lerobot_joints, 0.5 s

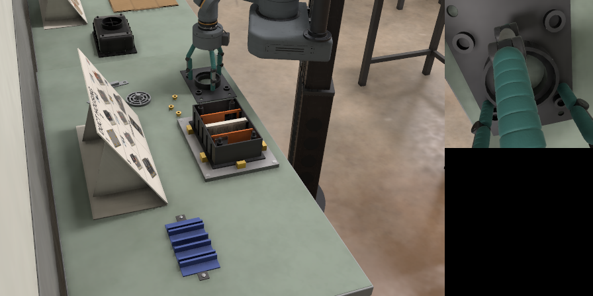R joints 28 -94 33 146 3 1 -79, 290 132 18, 0 0 -100, 61 79 0, 105. Torso joints 828. Base. Camera 160 1778 998, 3 -79 -61, -100 -6 2
{"j1.pos": 27.8, "j2.pos": -93.8, "j3.pos": 33.4, "j4.pos": 145.8, "j5.pos": 2.6, "j6.pos": 0.9, "j7.pos": -79.2, "grip.pos": 82, "t1.pos": 827.6, "forward.pos": 0.0, "left.pos": 0.0, "turn_left.pos": 0.0}

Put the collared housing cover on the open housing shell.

{"j1.pos": 27.6, "j2.pos": -93.6, "j3.pos": 33.4, "j4.pos": 145.6, "j5.pos": 2.4, "j6.pos": 1.3, "j7.pos": -79.3, "grip.pos": 62, "t1.pos": 827.5, "forward.pos": 0.0, "left.pos": 0.1, "turn_left.pos": 0.0}
